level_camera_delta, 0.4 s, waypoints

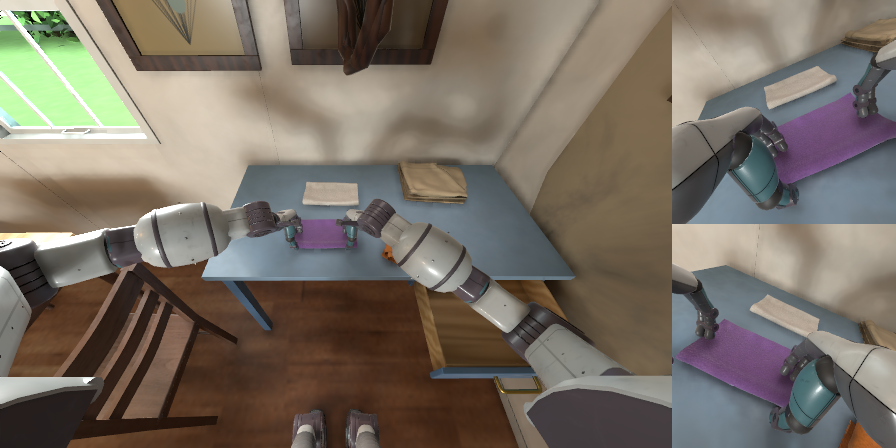R 45 683 505, -20 98 -8, -1 8 100, 59, tips 21 18 153, 30 97 154, 5 98 155. L -150 685 508, 20 98 -7, 2 -7 -100, 60, tips 21 -18 153, 30 -97 155, 5 -99 155. Base. Head 0 50. Camera 1544, 0 77 64, 100 0 0

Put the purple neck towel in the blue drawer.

R501523499501500501501t500500500i500500500m500500500 L503519500500500500501t500500500i500500500m500500500 B500500500 E500500
